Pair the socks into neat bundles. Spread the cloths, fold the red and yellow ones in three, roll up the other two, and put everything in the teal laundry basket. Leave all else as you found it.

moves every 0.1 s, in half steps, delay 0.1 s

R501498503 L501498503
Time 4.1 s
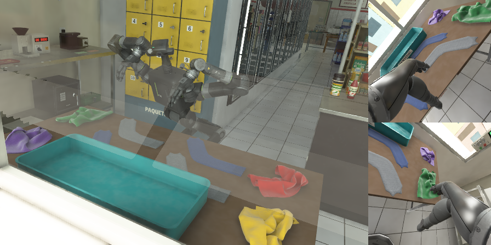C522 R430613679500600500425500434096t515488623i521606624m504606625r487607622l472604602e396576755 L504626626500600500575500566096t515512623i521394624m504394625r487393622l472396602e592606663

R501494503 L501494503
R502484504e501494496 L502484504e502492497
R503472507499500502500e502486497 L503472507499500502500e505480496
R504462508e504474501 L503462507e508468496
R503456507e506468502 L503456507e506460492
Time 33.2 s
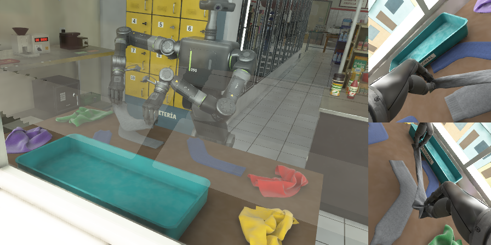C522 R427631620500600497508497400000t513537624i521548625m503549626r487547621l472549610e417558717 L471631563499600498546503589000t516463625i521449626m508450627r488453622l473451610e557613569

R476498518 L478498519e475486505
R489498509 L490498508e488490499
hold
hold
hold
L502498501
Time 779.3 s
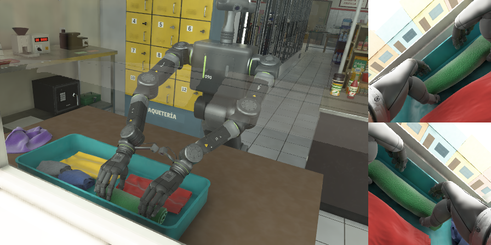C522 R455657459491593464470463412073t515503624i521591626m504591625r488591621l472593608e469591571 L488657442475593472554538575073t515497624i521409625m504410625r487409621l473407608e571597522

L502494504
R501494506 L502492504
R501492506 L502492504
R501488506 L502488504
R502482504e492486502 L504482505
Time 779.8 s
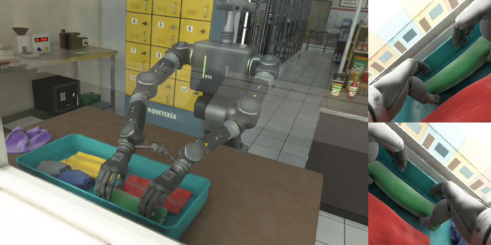C522 R454656459491593464470463412073t515503624i521591626m504591625r488591621l472593608e468591571 L488656442475593472554538575073t515497624i521409625m504410625r487409621l473407608e572596521

R504474505e484478502 L504474505
R504462508 L504462508501500498500e520480482
R505452511503500499500 L506452509504500498500
R504444512504498498500 L507444512504500498500
R506442516505498496500 L508442517504500498500
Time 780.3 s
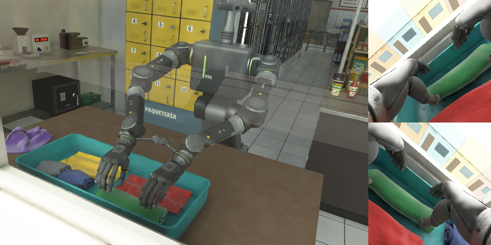C522 R455648460491593465470464412073t515503624i521591626m504591625r488591621l472593608e462585573 L489647443476593473555536576073t515497624i521409625m504410625r487409621l473407608e577593517

R512440525507500497500 L513440523507500497500
R520440535508500496500 L518440534508500496500
R525446548511500495500e459450525 L524446547511500495500
R530452559512500493500e459450528 L530452559512500493500e551472481
R534464567514500493500 L536464565514500493500e551476486
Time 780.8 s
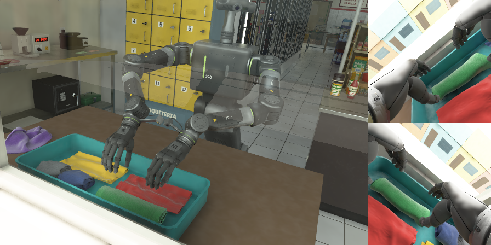C522 R460633469495596472469471409073t515503624i521591626m504591625r488591621l472593608e451573578 L493633452480596479556529578073t515497624i521409625m504410625r487409621l473407608e588587512

R536476568514500493500 L536474568514502493500e546484490
R532482560512500493500 L529484561513502495500e538490494
R525492548511500495500 L525492548511500495500
R514496529 L514496529
R508498510 L505496511
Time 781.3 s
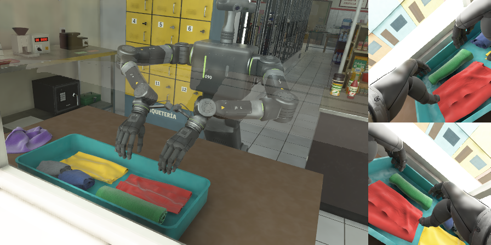C522 R467629484500598481468482407073t515503624i521591626m504591625r488591621l472593608e443565585 L501629467485598489557518580073t515497624i521409625m504410625r487409621l473407608e600583509

hold
R502498501
hold
hold
B500499500
B498495500
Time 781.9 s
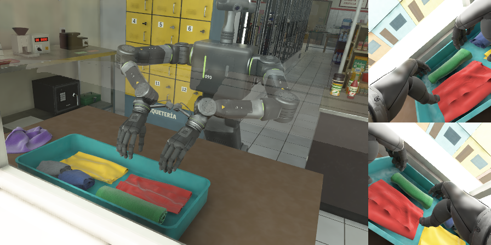C522 R468629484500598482468483407073t515503624i521591626m504591625r488591621l472593608e443565586 L501629467485598489557518580073t515497624i521409625m504410625r487409621l473407608e601583509

B496488500
B494480500
B492472500
B490466499
B488460499
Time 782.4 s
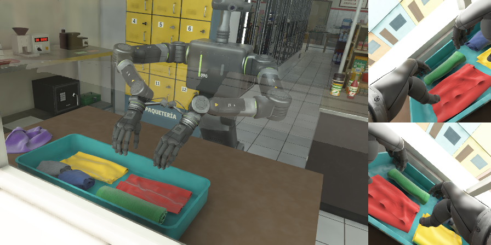C522 R461629491500598482468483407073t515503624i521591626m504591625r488591621l472593608e437565592 L494629474485598489557518580073t515497624i521409625m504410625r487409621l473407608e595583515

B487455500
B485450500
B484445500
B482441499
B481438499
